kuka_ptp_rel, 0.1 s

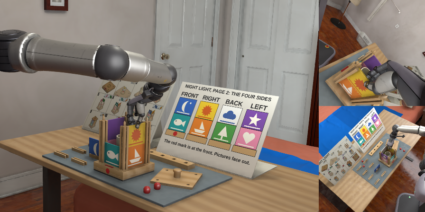R joints 102 96 68 90 -52 -73 -85, 373 -401 177, 0 4 -100, 36 93 4, 0, tips 13 31 104, 20 45 105, 5 44 105, -9 36 48. Torso joints 826. Base. Camera -966 -888 526, 94 29 -20, 30 -95 4

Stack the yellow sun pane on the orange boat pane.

PTP_REL {A1 0.09, A2 -0.05, A3 0.13, A4 0.04, A5 -0.06, A6 -0.12, A7 0.23}
GRIP(0.0)
SET_thumb({thumb_x 0.0, thumb_y -3.8, thumb_z 0.9})
SET_index({index_x 0.6, index_y 1.6, index_z 0.9})
SET_middle({middle_x 0.0, middle_y 1.9, middle_z 0.9})
